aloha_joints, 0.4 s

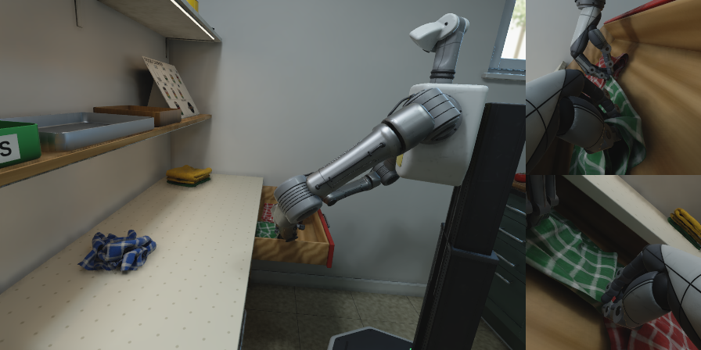R joints 9 40 -47 97 3 -33 44, 563 -229 721, 16 7 -98, 92 35 17, 0, tips 18 44 134, 25 59 136, 6 56 135, -11 52 132. L joints 46 30 -96 80 -10 -4 56, 534 -48 719, 19 -21 -96, -20 95 -24, 0, tips 18 -48 132, 25 -62 133, 6 -59 137, -11 -60 132. Torso joints 800. Base. Camera 164 1074 1313, 38 -89 -26, -91 -41 7
[0.809, 0.518, -1.672, 1.392, -0.170, -0.076, 0.972, 0.00, 0.018, -0.048, 0.132, 0.025, -0.062, 0.133, 0.006, -0.059, 0.137, -0.011, -0.060, 0.132, 0.161, 0.698, -0.829, 1.689, 0.053, -0.581, 0.761, 0.00, 0.018, 0.044, 0.134, 0.025, 0.059, 0.136, 0.006, 0.056, 0.135, -0.011, 0.052, 0.132, 0.800, 0.000, 0.000, 0.000]

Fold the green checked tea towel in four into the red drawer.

[0.803, 0.519, -1.676, 1.416, -0.169, -0.103, 0.980, 0.00, 0.020, -0.055, 0.129, 0.024, -0.055, 0.130, 0.006, -0.053, 0.134, -0.011, -0.060, 0.131, 0.156, 0.715, -0.837, 1.703, 0.065, -0.581, 0.757, 0.00, 0.018, 0.053, 0.130, 0.023, 0.052, 0.133, 0.006, 0.053, 0.134, -0.011, 0.052, 0.132, 0.800, 0.000, 0.000, 0.000]
